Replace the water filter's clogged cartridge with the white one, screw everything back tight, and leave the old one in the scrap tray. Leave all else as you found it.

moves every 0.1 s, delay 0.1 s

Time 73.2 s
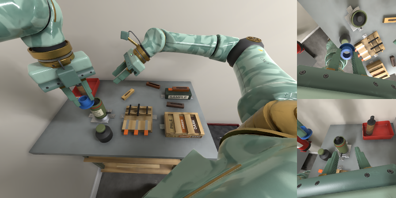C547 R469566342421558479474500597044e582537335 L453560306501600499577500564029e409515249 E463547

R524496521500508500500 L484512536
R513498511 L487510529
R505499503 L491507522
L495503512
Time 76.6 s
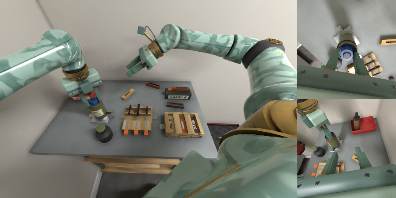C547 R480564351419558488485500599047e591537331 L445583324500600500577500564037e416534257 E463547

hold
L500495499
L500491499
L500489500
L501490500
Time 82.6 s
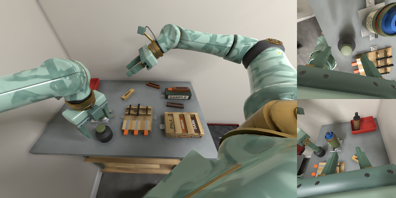C547 R480565351419558488485500599047e591537331 L457589300500600500551500586080e405530249 E463547

L500535499
L500534499
L500529500
L500522499
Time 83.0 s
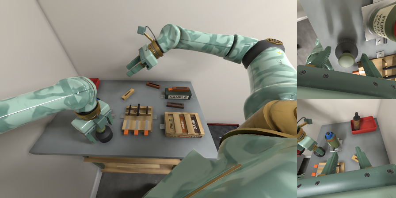C547 R480564351419558488485500599047e591537331 L456603300500600499551501586080e405540249 E463547

L500512499
hold
hold
L501499500500499500460
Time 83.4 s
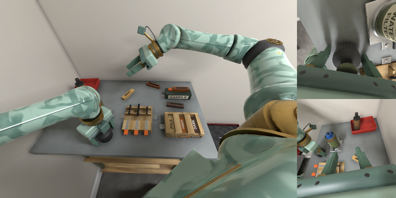C547 R480564351419558488485500599047e591537331 L456609300500600500551501586080e405545249 E463547

L501499500500499500460
L500500499500500500460
L500500499500500500490
L500500499500500500490
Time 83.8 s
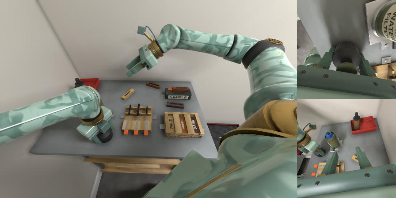C547 R480565351419558488485500599047e591537331 L456609300500600500550500587059e405544249 E463547

L500500500500500500490
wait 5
L500484499
L500468499
L500456500
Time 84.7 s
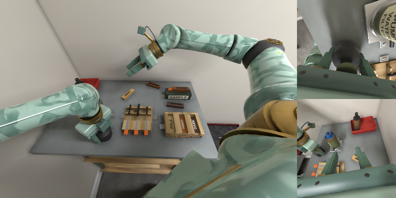C547 R480565351419558488485500599047e591537331 L456607300500600500550501587059e405543249 E463547

L500451500e500468499
L499451502500499500500e501470498
L497455506500497500500
L494464513500491500500
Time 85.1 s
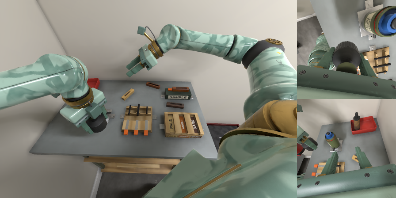C547 R480565352419558488485500599047e591537331 L456584301500600500549500587059e404530249 E463547

L492474518500486500500
L490482523500484500500
L488487527500483500500
L486495532500484501500
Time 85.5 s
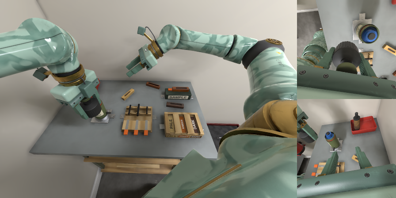C547 R480565352419558488485500599047e591537331 L452574309500600499530500596059e408520250 E463547

L485502535500487501500
L486505532501489500500
L490505524501492500500
L494503513501496501500
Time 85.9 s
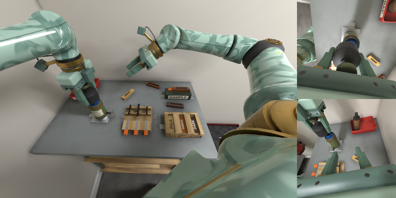C547 R480565352419558488485500599047e591537331 L447574321501600499512501599059e416521256 E463547

hold
hold
hold
hold
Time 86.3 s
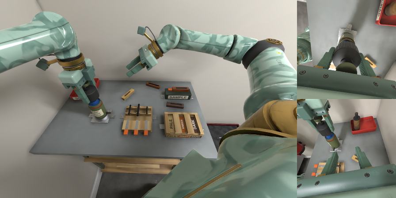C547 R480565352419558488485500599047e591537331 L445575325500600500509500600059e419522257 E463547

hold
L500505499
L500511499
L500515500
L500516500
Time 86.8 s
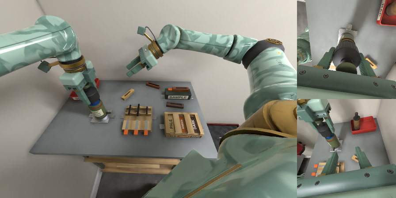C547 R480565352419558488485500599047e591537331 L445577325500600500509500600059e418523258 E463547

L501514499
L500510499
L500505499
hold
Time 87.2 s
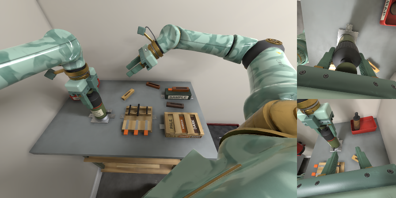C547 R480565352419558488485500599047e591537331 L445583325500600500509500600060e418527258 E463547

hold
L500499500
L500496500
L500495500
hold
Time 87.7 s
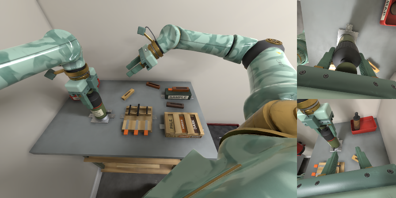C547 R480565352419558488485500599047e591537331 L445583325500600500509500600059e418527258 E463547

R501499499 L500496500
L500498500
L500503499
L500504499
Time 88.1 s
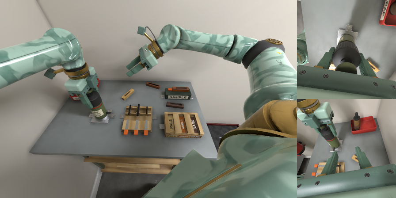C547 R480565352419558488485500599047e591537331 L445583325500600500509500600059e418526258 E463547

hold
L500502500
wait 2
L500502500500513500500
L500502500500528499500
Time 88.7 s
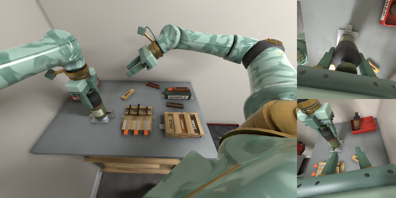C547 R480565352419558488485500599047e591537331 L445583325500600500509500600059e418527258 E463547

L500502500500540499500
L500502500500548500500
L499502501501552500500
L500502501501553500500
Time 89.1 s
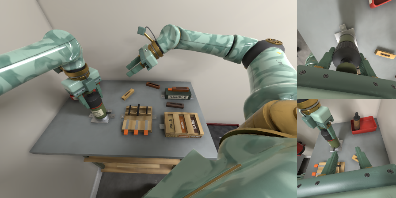C547 R480565352419558488485500599047e591537331 L445583325500600499560501580059e417531258 E463547

L500502501501553500500
L500502501501553499500e500519501
L500501501501553499500
L500501502501553499500
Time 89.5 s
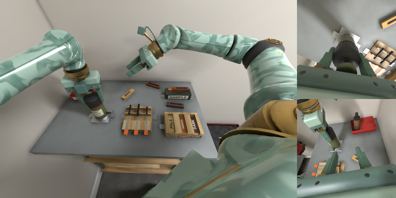C547 R480565352419558488485500599047e591537331 L445584325499600499597501524059e417537259 E463547

L500501502501553499500
L500501502501553499500
L500501502501553499500
L500501502500552499500
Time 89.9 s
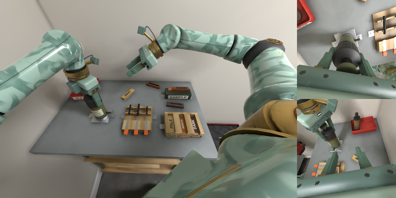C547 R480564352419558488485500599047e591537331 L445584325499600500579501439059e418543259 E463547

L500501502500553499500
L500501502500553499500e507516501
L500501501500553499500
L500501501500553500500e505508501
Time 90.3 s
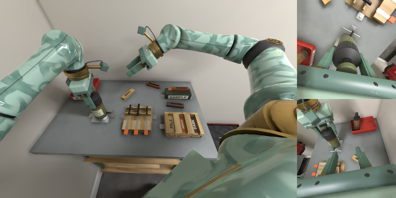C547 R480564352419558488485500599047e591537331 L445584325500600500513500401059e420548259 E463547

L500501501500553500500
L500501501500553500500e502502501
L500501501500553500500e500499500
L500501501500553500500e500499500
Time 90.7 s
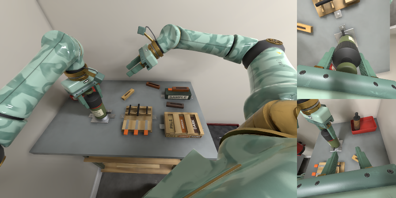C547 R480565352419558488485500599047e591537331 L445584325500600500439500421059e422551259 E463547

L500501501500553500500e500500500
L500501500500552500500e500500500
L500501500500544500500
L499501500500534500500
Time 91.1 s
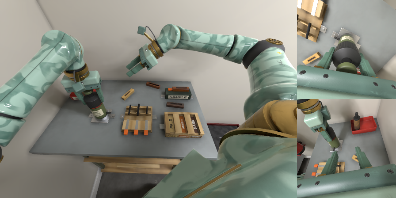C547 R480565351419558488485500599047e591537331 L445584325500600500401500487059e421550259 E463547

L499500501500519500500
L499500501500507500500
hold
hold
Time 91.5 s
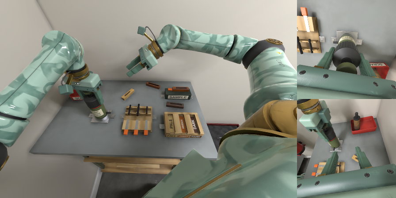C547 R480565352419558488485500599047e591537331 L445584325500600500402500519059e422552260 E463547

L500500500
hold
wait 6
L500500500500500500514
hold
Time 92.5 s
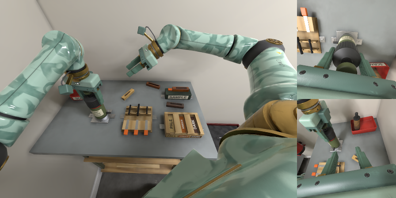C547 R480565352419558488485500599047e591537331 L445584325500600500402500520059e422552260 E463547

hold
L501499499
L501499499500495500500
L500500499500476500500e492489498
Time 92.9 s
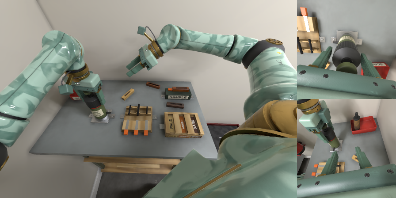C547 R480565352419558488485500599047e591537331 L445584325500600500402500519073e423552259 E463547

L499501500500458500500
L499500500500450500500
L500499499500448500500
L500499499500448500500
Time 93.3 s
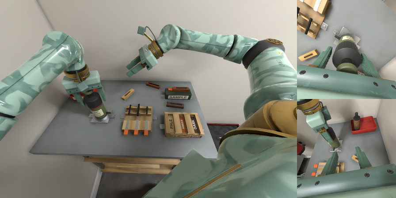C547 R480565351419558488485500599047e591537331 L445585325500600500409500458073e420547259 E463547

L500500499500449500500
L500499500500448500500e498491500
L501499500500448500500
L501500499500448500500
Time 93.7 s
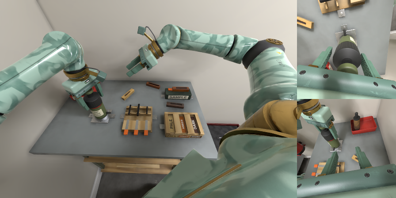C547 R480565351419558488485500599047e591537331 L445584325500600500465500406073e418542258 E463547

L500499499500448500500
L500499499499449499500
L500500499499448499500
L500500499500448500500
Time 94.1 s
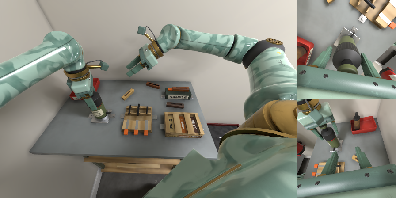C547 R480565351419558488485500599047e591537331 L445584325500600500542500409073e417536258 E463547

L500499499500449501500
L501499499500449500500
L501500499500448500500
L500500499499448500500
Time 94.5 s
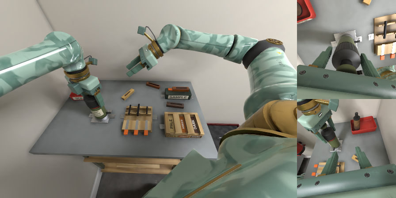C547 R480565351419558488485500599047e591537331 L445584325500600500590501456073e417531258 E463547

L500499499499449500500
L500499499500448500500
L500500499500448500500
L500500499500448500500
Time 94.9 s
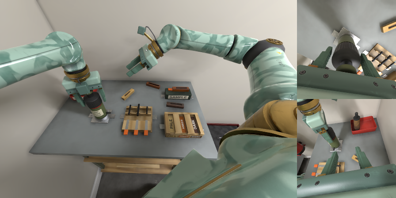C547 R480565351419558488485500599047e591537331 L445584325500600500595500533073e418525258 E463547

L501499499500448500500
L501499499499449500500
L500499499499452500500
L500499499500465501500
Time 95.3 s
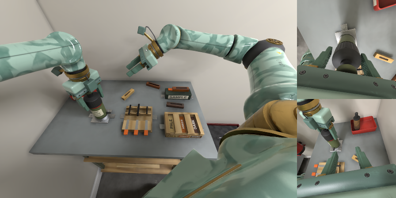C547 R480565351419558488485500599047e591537331 L445584325500600499535500594073e420520257 E463547

L501500498500479501500
L501500498500491500500
hold
hold
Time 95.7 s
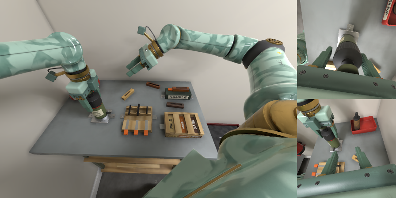C547 R480565351419558488485500599047e591537331 L445584325500600500508500600073e421517257 E463547

L500499500500500500460
L500499500500500500460
L500499499500500500460
L500499498500500500490
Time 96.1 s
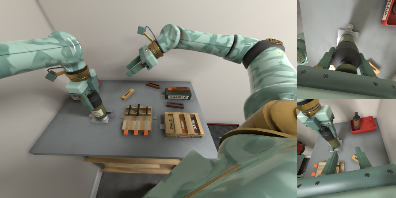C547 R480565351419558488485500599047e591537330 L445584325500600500508500600059e421517257 E463547

L500499498500503500490
L500499498500515500490
L500499498500528500500
L500499498500541500500
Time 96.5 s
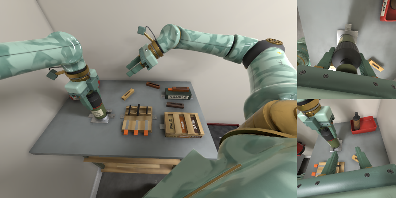C547 R480565351419558488485500599047e591537330 L445584325500600500523500597059e421518257 E463547

L500499498501549499500
L500499499501552499500e495510500
L500499499501553499500
L501499499501554499500
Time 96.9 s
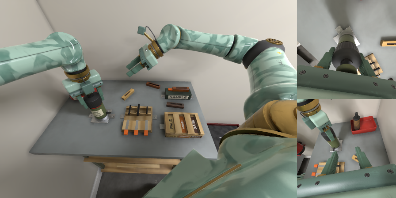C547 R480565351419558488485500599047e591537330 L445585325499600500575501566059e419523257 E463547

L501499500501553499500
L501498500500552499500
L501498500500552499500
L502498500500552498500
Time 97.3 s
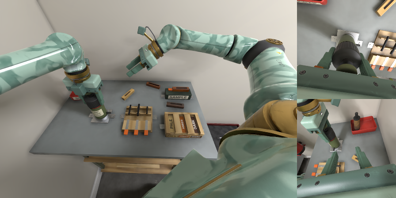C547 R480565352419558488485500599047e591537331 L445585325499600500600501492059e417529258 E463547

L502498500500552498500
L502498500500553499500
L502498500500553499500
L503498500500552499500
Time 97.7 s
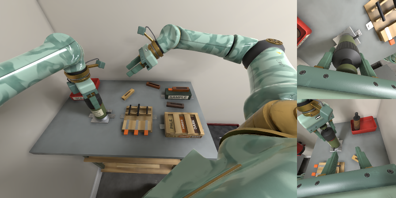C547 R480565351419558488485500599047e591537331 L445585325499600500557501418059e417535258 E463547

L503498500500553499500
L503498499500553499500
L503497499499553499500
L503497499499553499500
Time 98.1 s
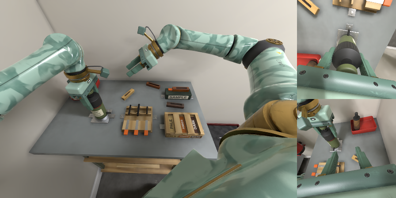C547 R480565351419558488485500599047e591537330 L445585325499600501481500402059e417541258 E463547

L502497499500553499500
L502497499500553500500
L502497499500552500500
L502497499500553500500
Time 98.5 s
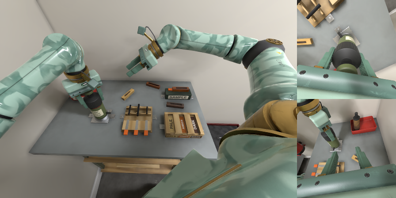C547 R480565351419558488485500599047e591537330 L445586325500600500423500436059e419546258 E463547

L501497498500551500500
L501497498500542500500
L501497498500532500500
L500497498500518500500
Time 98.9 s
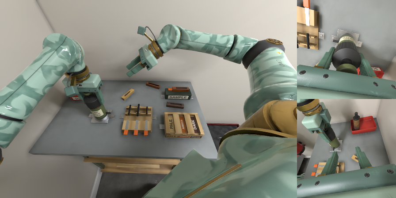C547 R480565351419558488485500599047e591537330 L445586325500600500400500504059e421551258 E463547

hold
hold
L500499499500500500500
hold
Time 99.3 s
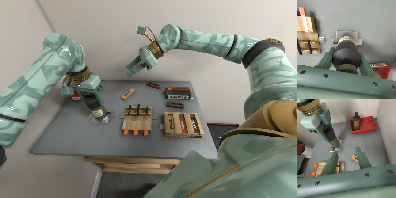C547 R480565351419558488485500599047e591537330 L445586325500600500402500520059e422552259 E463547

hold
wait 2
L500499498500499500515
hold
hold
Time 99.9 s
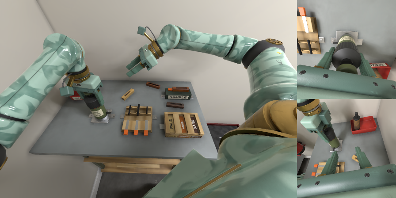C547 R480565351419558488485500599047e591537330 L445586325500600500402500520064e422552259 E463547

hold
L500499500500490500500
L500498500500470500500
L500497499500454500500
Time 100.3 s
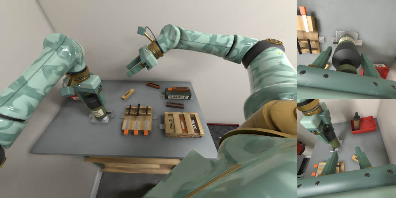C547 R480565352419558488485500599047e591537331 L445586325500600500401500514074e421551259 E463547

L501498499500448500500
L501499499500449500500
L500500499500448500500
L500499499500448499500
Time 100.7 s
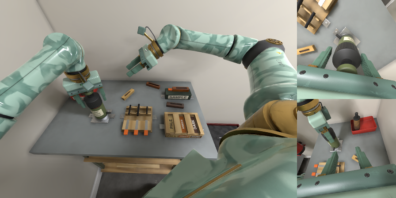C547 R480565352419558488485500599047e591537331 L445585325500600500417500444074e419546258 E463547

L500499499500448499500
L501500499499448500500
L501499499499449500500
L501499500500449500500
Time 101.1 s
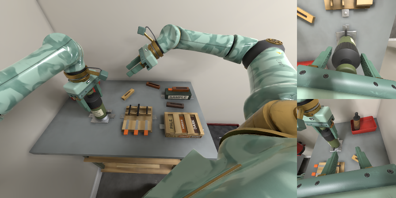C547 R480565352419558488485500599047e591537331 L445585325500600500472501404074e417540258 E463547

L500499499500448500500
L500499499500448500500
L500499499500448500500
L500500499499448500500
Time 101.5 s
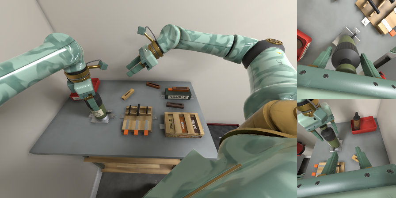C547 R480565352419558488485500599047e591537331 L445585325500600500556501417074e416534258 E463547

L500500499499448500500
L501499499500449500500
L501499499500448500500
L500500499500448500500
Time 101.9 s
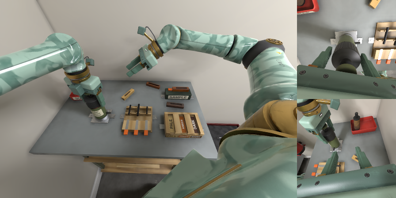C547 R480565352419558488485500599047e591537331 L445585325500600500598500480074e417529257 E463547

L500500499500448500500
L500499499500449500500
L501499499499448500500
L501499499499448500500
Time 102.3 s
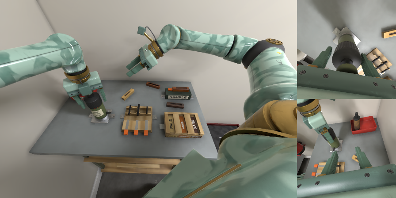C547 R480565352419558488485500599047e591537331 L445585325500600500583500555074e418523257 E463547

L500499500500448501500
L500500500500455501500
L500500500500470500500
L500499500500484500500
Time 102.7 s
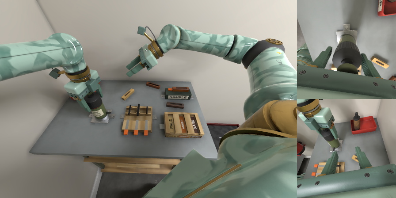C547 R480565352419558488485500599047e591537331 L445585325499600500530500595074e421518258 E463547

L500499500500494500500
hold
hold
L501500499500500500460
